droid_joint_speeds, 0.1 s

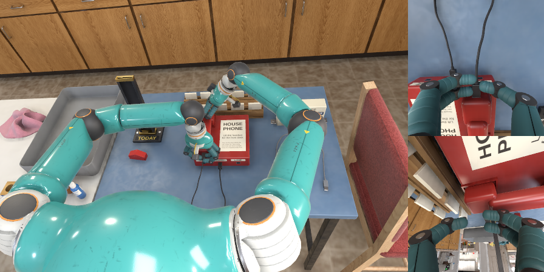R joints 89 45 -60 69 -80 61 47, 641 -48 108, 14 57 -81, -98 21 -2, 24, tips 0 -22 129, 12 18 130, -12 20 131. L joints 98 26 -73 93 78 -88 -9, 437 -55 68, 0 -1 -100, 9 100 -1, 6, tips 0 14 130, 12 -8 130, -12 -11 131. Torso joints 417. Base. Camera -121 -212 880, 63 16 -76, 9 -99 -13

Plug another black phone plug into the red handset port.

[0.00, 0.01, 0.00, 0.02, -0.01, 0.00, 0.02, 0.73, 0.000, 0.000, 0.000, 0.000, 0.000, 0.000, 0.000, 0.000, 0.000, -0.01, 0.02, 0.00, 0.13, -0.01, -0.02, 0.11, 1.00, 0.000, 0.000, 0.000, 0.000, 0.000, 0.000, 0.000, 0.000, 0.000, 0.000, 0.000, 0.000, 0.00]
